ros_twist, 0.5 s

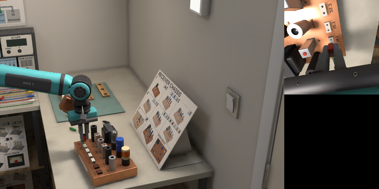R 146 -498 97, 0 0 -100, -49 87 0, 11. Base. Camera -1236 -869 948, 90 8 -42, 9 -100 0

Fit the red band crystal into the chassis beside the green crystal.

twist: {linear: {x: -0.001, y: 0.000, z: -0.004}, angular: {x: 0.00, y: 0.00, z: 0.00}}
gripper: {position: 0.000}
cmd_vel: {linear: {x: 0.000, y: 0.000}, angular: {z: 0.000}}
